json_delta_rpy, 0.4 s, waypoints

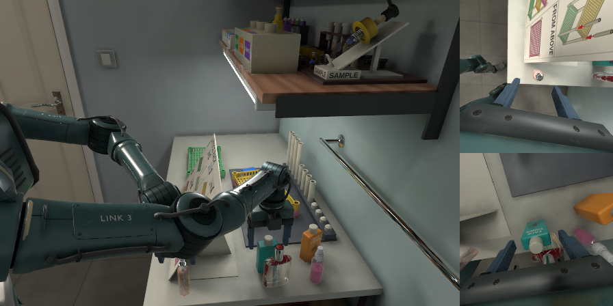R 619 -174 101, -1 -1 -100, 87 -50 0, 86. L 377 -108 140, 17 19 -97, 75 -66 1, 65. Base. Camera 157 -590 670, 55 71 -44, 79 -61 0

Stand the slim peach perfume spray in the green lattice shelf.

{"right": {"position": {"x": -0.6, "y": -0.2, "z": -27.0}, "rotation": {"roll": 0.0, "pitch": -0.2, "yaw": 0.0}}, "base": {"forward": -0.1, "left": 0.2, "turn_left": 0.0}}
